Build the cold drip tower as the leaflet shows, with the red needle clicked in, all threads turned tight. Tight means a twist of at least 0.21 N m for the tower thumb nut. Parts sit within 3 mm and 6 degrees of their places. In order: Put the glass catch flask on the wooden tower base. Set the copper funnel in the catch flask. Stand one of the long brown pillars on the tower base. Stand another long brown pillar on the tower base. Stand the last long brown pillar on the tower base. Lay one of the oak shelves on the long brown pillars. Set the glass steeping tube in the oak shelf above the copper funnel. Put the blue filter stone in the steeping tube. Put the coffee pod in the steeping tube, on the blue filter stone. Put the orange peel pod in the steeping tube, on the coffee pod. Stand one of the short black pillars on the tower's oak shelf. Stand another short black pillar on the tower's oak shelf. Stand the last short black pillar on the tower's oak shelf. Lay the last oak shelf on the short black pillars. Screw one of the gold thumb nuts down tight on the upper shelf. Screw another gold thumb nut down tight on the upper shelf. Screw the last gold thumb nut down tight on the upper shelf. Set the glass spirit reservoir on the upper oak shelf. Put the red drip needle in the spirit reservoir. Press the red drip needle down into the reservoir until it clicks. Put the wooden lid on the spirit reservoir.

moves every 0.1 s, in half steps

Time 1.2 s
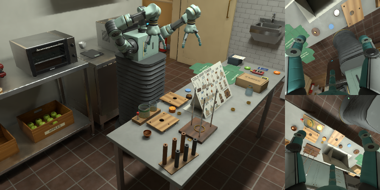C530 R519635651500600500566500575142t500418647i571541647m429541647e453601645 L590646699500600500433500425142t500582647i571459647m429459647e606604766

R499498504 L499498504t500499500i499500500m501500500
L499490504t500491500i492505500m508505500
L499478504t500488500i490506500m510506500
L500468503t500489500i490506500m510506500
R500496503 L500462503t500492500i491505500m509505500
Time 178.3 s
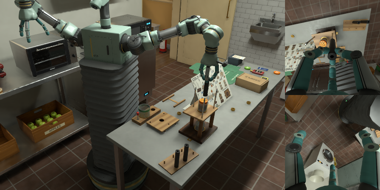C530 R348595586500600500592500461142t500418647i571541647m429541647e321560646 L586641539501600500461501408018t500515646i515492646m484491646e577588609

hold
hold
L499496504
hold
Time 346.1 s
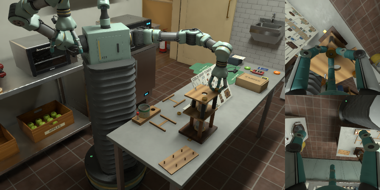C530 R412595536500600500593500538142t500418647i571541647m429541647e350560560 L610671565500600499556500417025t500518644i520488646m486487645e581612630

L503498503498506499500t500468477i457525459m539527459
L503498503498512499500i459524462m540526459
L502496501501524498500
L502496501501542498500i460524463
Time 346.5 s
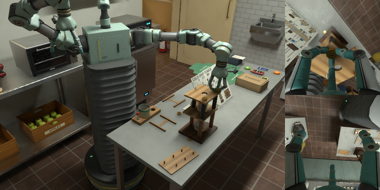C530 R412595536500600500593500538142t500418647i571541647m429541647e350560560 L610671565500600499551499414022t500517643i518489644m485488644e581612630

L502496504501568498500
L502496504498598499500
L502496504498598499500
L502496504498568499500
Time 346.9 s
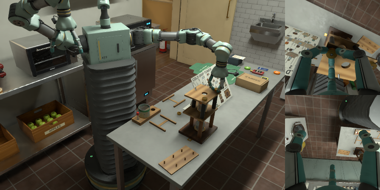C530 R412595536500600500593500538142t500418647i571541647m429541647e350560560 L610671565499600500508500400022t500517643i518489645m485488644e581611630

hold
hold
hold
hold
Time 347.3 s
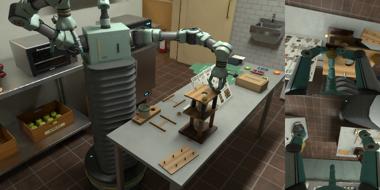C530 R412595536500600500593500538142t500418647i571541647m429541647e350560560 L610671565499600499493499400022t500517643i518490645m485488644e581610630

L503496503501534498500
L503496505501566498500
L503496505500592497500
L503496505498594499500
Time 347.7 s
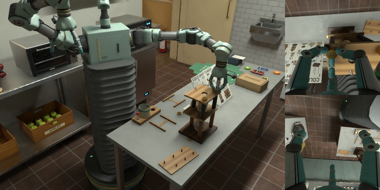C530 R412595536500600500593500538142t500418647i571541647m429541647e350560560 L610671565500600500465500406022t500517643i518490644m485488644e581610630

L503496505498570499500
L505496504
hold
hold
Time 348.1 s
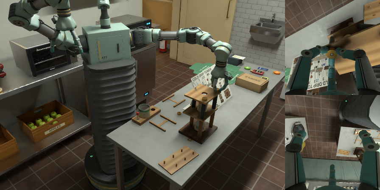C530 R412595536500600500593500538142t500418647i571541647m429541647e350560560 L610671566500600500439500421022t500518643i518490644m486488644e581609630

Lt499468478i460522464m540525459
hold
L505496504501518498500
L505496504501550498500
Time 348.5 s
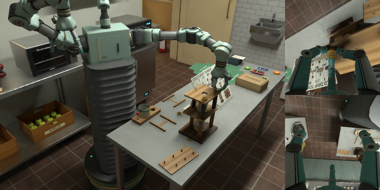C530 R412595536500600500593500538142t500418647i571541647m429541647e350560560 L610671566500600500435500424022t500518643i518490645m486488644e581609630

L505496504501580498500
L506496505498596499500
L506496505498584499500
L506496505498554499500
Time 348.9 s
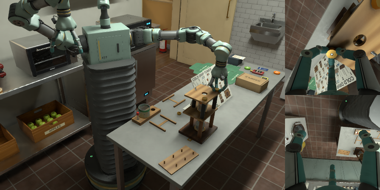C530 R412595536500600500593500538142t500418647i571541647m429541647e350560560 L610671566500600500407500463022t500518643i519491645m486488644e581608630

L506496502
hold
hold
Lt499468477i459521465
L506496502500506500500
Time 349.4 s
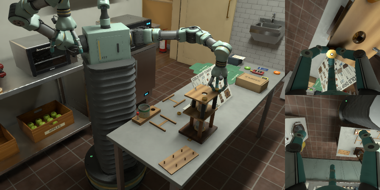C530 R412595536500600500593500538142t500418647i571541647m429541647e350560560 L610671566500600500405500469022t500518643i519491645m487488644e581608630

L506496502501532498500
L506496502500564497500
L506496502500588497500
L506496502498594499500
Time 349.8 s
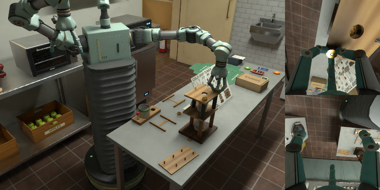C530 R412595536500600500593500538142t500418647i571541647m429541647e350560560 L610671566500600501400500497022t500518643i519491645m487488644e581608630

L506496502500570500500
hold
Lt499467477i458520465m537527460
hold
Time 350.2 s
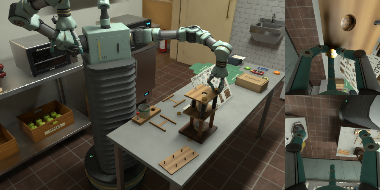C530 R412595536500600500593500538142t500418647i571541647m429541647e350560560 L610671566500600501404500526022t500518643i520492645m488488644e581607630

L504496501500502497500
hold
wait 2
Lt500482490i475511486m522516483
Lt500499500i499500500m501500500
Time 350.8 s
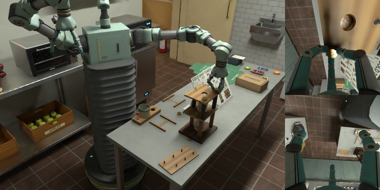C530 R412595536500600500593500538142t500418647i571541647m429541647e350560560 L610671566501600501404500527022t500519643i520492645m488488644e581607630

Lt500501500i501499500m499499500
Lt500501500i502498500m498499500
L502498501500498500500t500502499i502498499m498498499
L502498501500492500500t500506500i504496500m491496500
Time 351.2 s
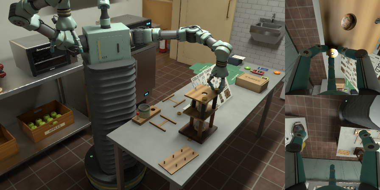C530 R412595536500600500593500538142t500418647i571541647m429541647e350560560 L611671566501600500404501527029t500523644i523491645m486487644e581607630

L499498502500474500500t500508501i504495501m490497502
L496498502500450500500t500509502i503495501m491498502
L493496502500416500500t500504502m494499502
L493496502500390500500i501498501
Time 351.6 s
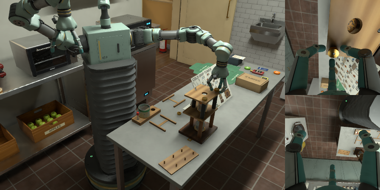C530 R412595536500600500593500538142t500418647i571541647m429541647e350560560 L611671566500600501400500503045t500532646i526486646m475484646e581607630

L494496500498372499500
L494496500498366499500m499500500
L496498502498364499500
L497498500499362502500m499500500
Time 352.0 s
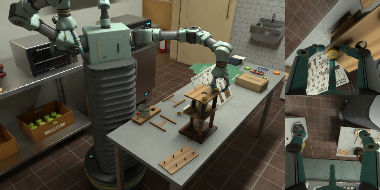C530 R412595536500600500593500538142t500418647i571541647m429541647e350560560 L611671566500600501425501434047t500532647i527485647m474484647e581608630

L497498500499362502500
L498496499500362500500
L497496500500362500500
L497496500498362499500
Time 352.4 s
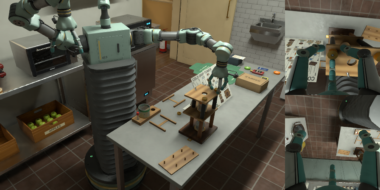C530 R412595536500600500593500538142t500418647i571541647m429541647e350560560 L611671565499600500495500400047t500532647i527485647m473484647e581610630

L499496502498362499500
L499498502500362500500
L499498502500362500500
L499496502500362500500
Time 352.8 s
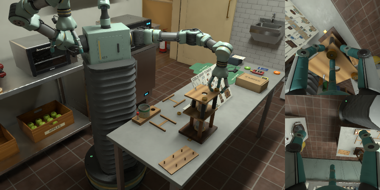C530 R412595536500600500593500538142t500418647i571541647m429541647e350560560 L611671565500600500568500427047t500532647i527485647m473484647e581612630

L499496502500362500500
L497496503500362500500
L497496503500362500500
L497496503500362500500
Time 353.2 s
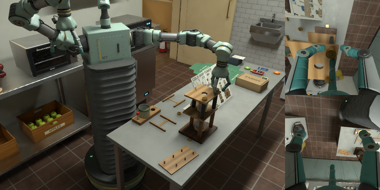C530 R412595536500600500593500538142t500418647i571541647m429541647e350560560 L611671565500600500600500497047t500532647i527485647m473484647e581613630

L497498503500362500500
L497498503500362500500
L497496503500364500500
L497498503500364500500
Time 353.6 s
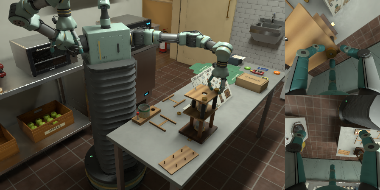C530 R412595536500600500593500538142t500418647i571541647m429541647e350560560 L611671565500600500572500569047t500532647i527485647m473484647e581615630

L496496502500362500500
L496496502500368500500
L496496502500406500500
L497496503498450499500
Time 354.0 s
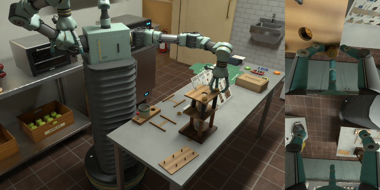C530 R412595536500600500593500538142t500418647i571541647m429541647e350560560 L611671565500600500507500600047t500532647i527485647m473484647e581617630

L497498503
hold
hold
L497496500500500500500
hold
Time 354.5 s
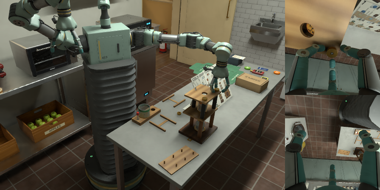C530 R412595536500600500593500538142t500418647i571541647m429541647e350560560 L611671565501600500499500600047t500532647i527485647m473484647e581618630

hold
hold
L495496503t500495500i495503500m504503500
L492496503
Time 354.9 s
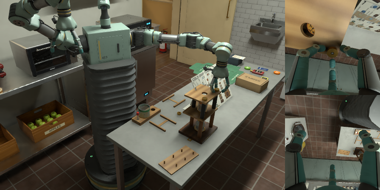C530 R412595536500600500593500538142t500418647i571541647m429541647e350560560 L611671565501600500499500600042t500529647i525486647m475485647e581618630

L492498503502500501500t500495500i495503500m504503500
Lt500495500i495503500m504503500
L496498502500502500500t500495500i495503500m504502500
L496496502500506500500t500495500i495503500m504502500
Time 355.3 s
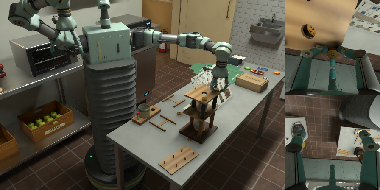C530 R412595536500600500593500538142t500418647i571541647m429541647e350560560 L610671565500600500500500600030t500523647i519489647m479488647e581618630

L497496503500510500500t500495500i495503500m504502500
L497496503500516500500t500500499i499500500m504502500
L497496503500532500500t500501499m505503500
L499498502500554500500t500483493i479513488m519511490
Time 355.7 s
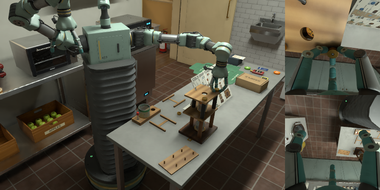C530 R412595536500600500593500538142t500418647i571541647m429541647e350560560 L610671565500600500512500599027t500523646i518488647m482490647e581617630

L497498503500586500500t500471485i466521474m532518476
L497496503500612500500i467521475
L497496503498630499500t500471483i465524471m534518473
L497496503499638502500i467525471
